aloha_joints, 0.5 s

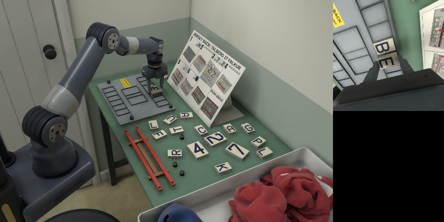R joints -5 62 49 0 68 -61, 669 50 54, 0 1 -100, 91 -42 -1, 55. Torso joints 480. Base. Camera -312 -826 925, 61 50 -61, 63 -77 0
[-0.079, 1.088, 0.861, 0.007, 1.194, -1.066, 0.50, 0.480, 0.000, 0.000, 0.000]

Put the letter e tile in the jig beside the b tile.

[-0.076, 1.090, 0.866, 0.008, 1.186, -1.066, 0.41, 0.480, 0.000, 0.000, 0.000]
